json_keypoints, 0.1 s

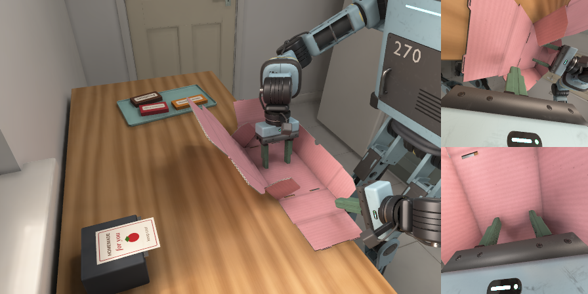R 505 -10 877, 0 22 -98, 100 -1 0, 60. L 454 208 905, 14 -81 -57, 10 -56 82, 0. Base. Camera 898 571 1434, -28 -75 -60, -94 34 1
{"right": {"points": [504.5, -36.3, 993.6, 465.0, -9.6, 876.5, 544.8, -10.4, 876.6]}, "left": {"points": [436.7, 305.0, 973.3, 455.1, 202.5, 912.9, 453.1, 213.7, 896.5]}, "base": [0.0, 0.0, 0.000]}

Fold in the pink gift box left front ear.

{"right": {"points": [504.4, -36.6, 982.5, 465.0, -9.6, 865.4, 544.8, -10.7, 865.5]}, "left": {"points": [387.1, 309.6, 969.2, 403.5, 206.6, 909.0, 401.7, 218.2, 892.2]}, "base": [0.0, -0.2, 0.000]}
